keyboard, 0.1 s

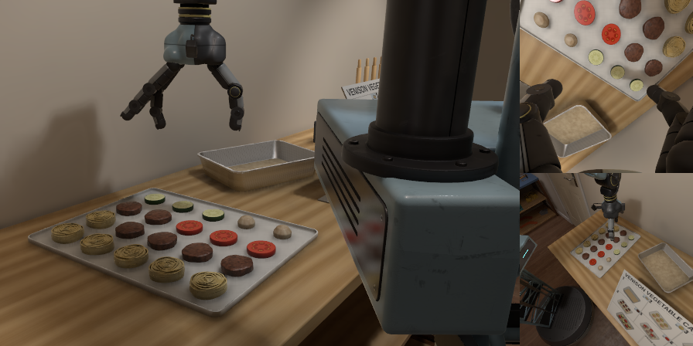R -119 186 918, -1 100 0, -100 -1 -1, 122, tips 0 -75 176, 30 125 156, 0 70 178, -30 125 156. Camera 398, 1 31 95, 100 -2 0

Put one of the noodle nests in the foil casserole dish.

> a7 f6 s6 x16 thumb 0 3 0 middle 0 -4 0
